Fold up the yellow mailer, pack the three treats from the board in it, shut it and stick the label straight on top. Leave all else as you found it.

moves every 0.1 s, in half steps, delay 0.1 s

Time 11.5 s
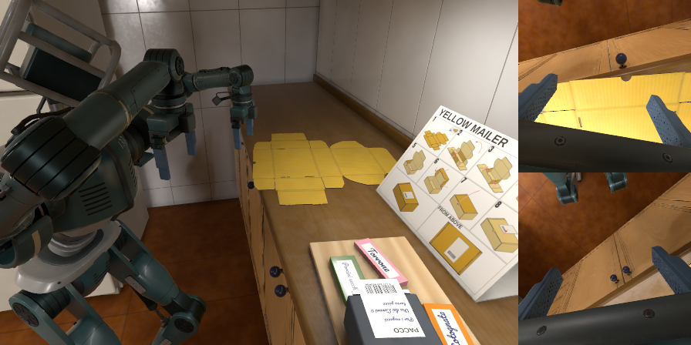C530 R453587409499600500530501595110e434545338 L484613501499600500530500595110e426574546

hold
R500494500 L500494500
R500482500e500482500 L500482500e500482500
R500466500e500464500 L500466500e500464500
R500454500e500456500 L500454500e500456500
R500450500e499456501 L500450500e503460500
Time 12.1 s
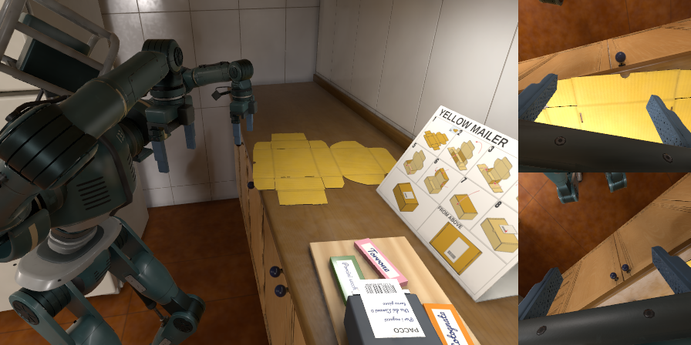C530 R453581409499600500530501595110e434541338 L484607501499600500530500595110e426571546

R500454500e499458501 L500454500e503462500
R500460500e500460500 L500460500e500462500
R500460500e500460500 L500460500e500460500
R500468500e501462499 L500468500e497458500
R500482500e503472497 L500482500e494464500
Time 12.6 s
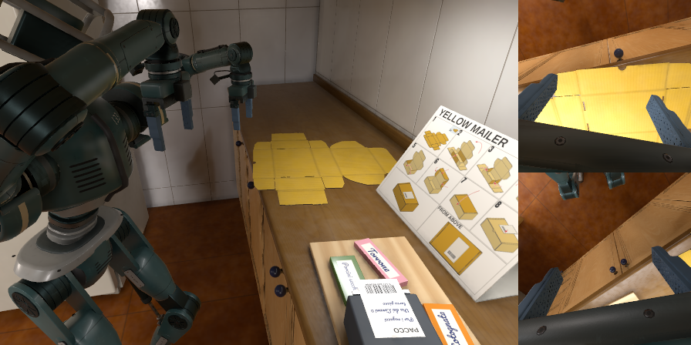C530 R453568409499600500530501595110e434527338 L484595501499600500530500595110e427557546

hold
hold
hold
hold
R501518474500500500489 L538502488507524468486
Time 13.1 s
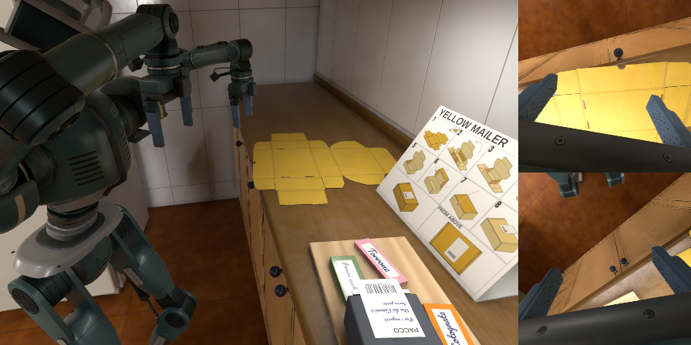C530 R453568409499600500530501595110e434526338 L484594501499600500530500595110e426555546

R506538449500500500478 L577502478515550438473
R507546439 L588494468520562430500
R505546440500500500479 L583484467522562431473
R505546440 L577474465523562432500
R508544440500500500486 L573466458525562436477
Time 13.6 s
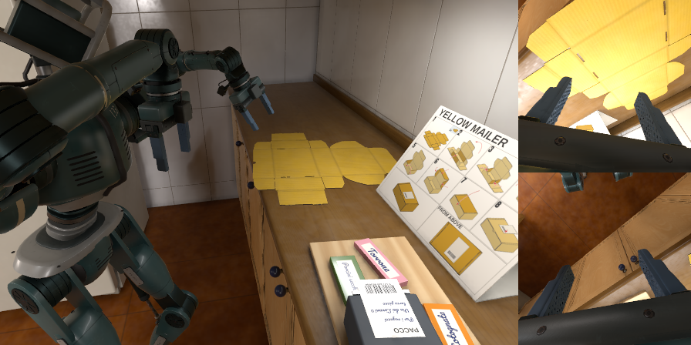C530 R454579396499600500530501595077e433532326 L504593495552586503560461570073e423554547

R508544440e476528449 L564458450529562440500
R507546442500500500487 L552454448532560440481
R505544440 L542450441534560439500
R505544440499500499487 L533448436535558440481
R508546440 L522450431537558441500
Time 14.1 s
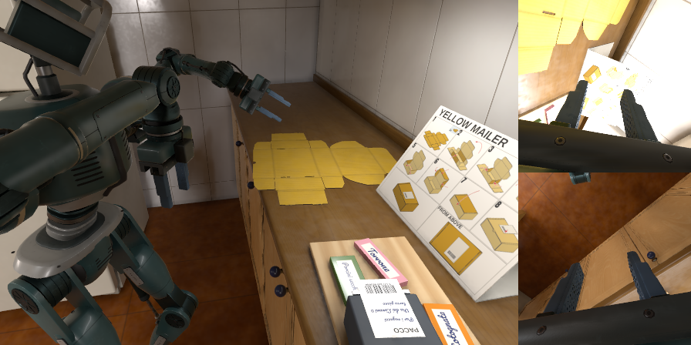C530 R456592378499600500530500595046e425543310 L519580479587544479546412511032e421555547

R507546442500500500487 L509452427537556441481
R507544442 L496456424537554441500
R507544442499500499487 L486460423538552440482
R505544440 L477468420541550440500
R505544440500500500487e461528468 L469476421541550440500
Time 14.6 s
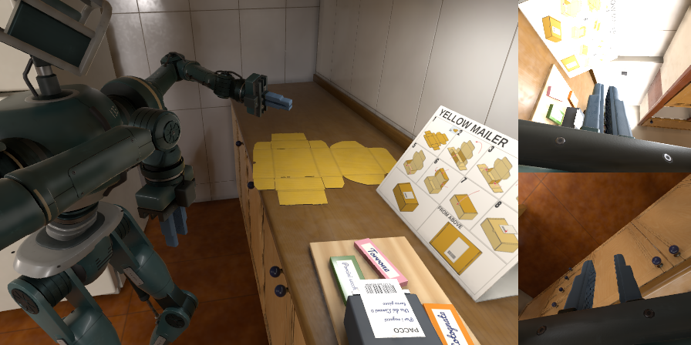C530 R458605361500600500530500595022e417553299 L518569459582510443487407466000e424560547

R508546440e462526471 L459484423539550438500
R507544444500500500487e465522476 L457492431537546441500
R505532459 L465500447529536456500
R504520471 L474504466518524471500
R503516479 L479506476516518477500
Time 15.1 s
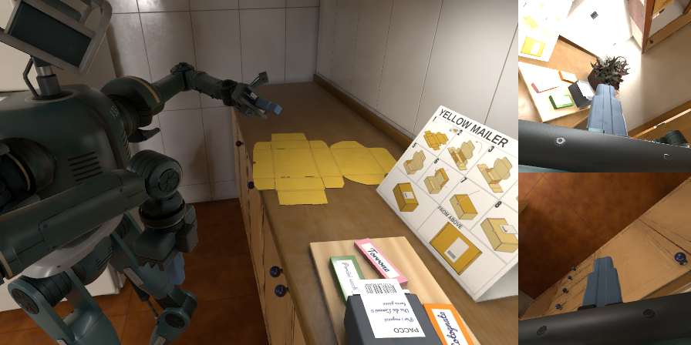C530 R460615349499600500530500595000e409559293 L508567442557499418435437456000e431569547

R503516479 L480504477514516478500
R502516477 L480506477513516479500
R502512483500500497500 L472512472520524469500
L455526460529536453500
R500500500500500500500 L447538455535546443500
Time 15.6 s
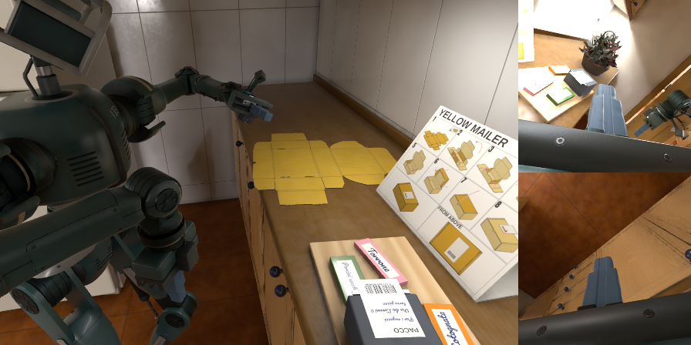C530 R460618344501600500530500595000e406561292 L500571434537502407412468465000e435571545

L445546459538548440500
L450554466539548438500
L453560474539548438500
Re500502500 L461564484539550441500e540488479
L467566492540550444500
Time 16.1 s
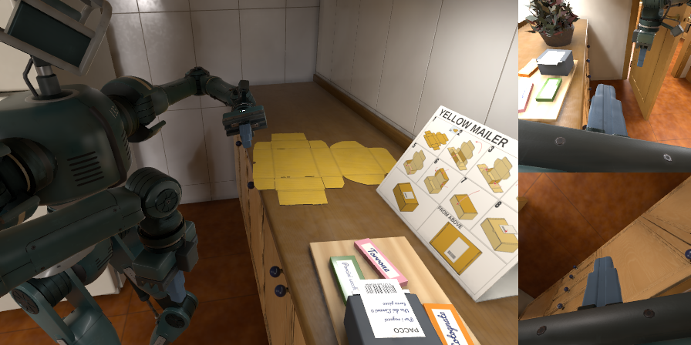C530 R460618344500600500530500595000e406561292 L487586425499529404405529510000e446570541

L473566500540550444500
L481568507541552445500
L488566513542554447500
L497562519543552450500e545478462
L503558524544554451500
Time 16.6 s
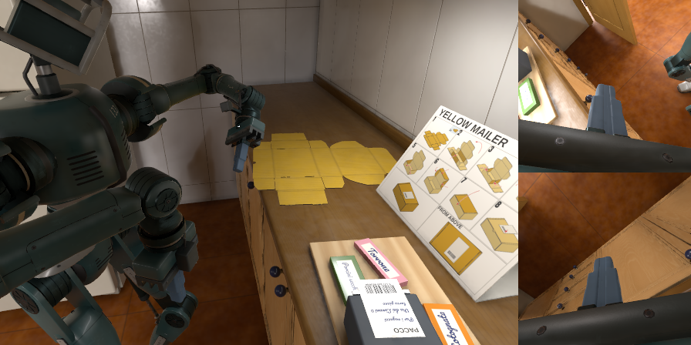C530 R460618344500600500530500595000e406561292 L483602427481564426441553561000e455567535

L510552528547554454500
L516548530547554456500
L522540533547554459500
L526534537552556460500
L529526537556556462500e541460437
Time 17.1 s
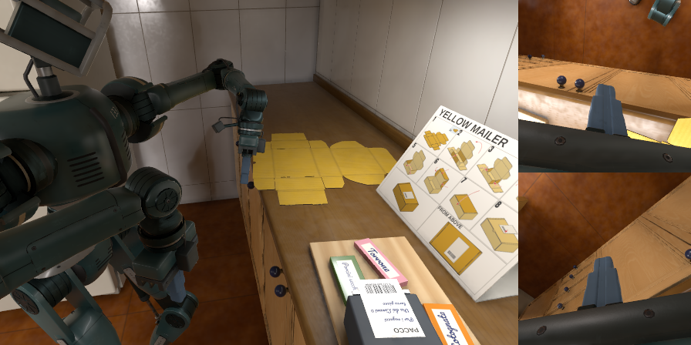C530 R460618344500600500530500595000e406562292 L487616437489597478509523597000e470559521

L524516527545542471500
L512506514523520486500
hold
hold
hold
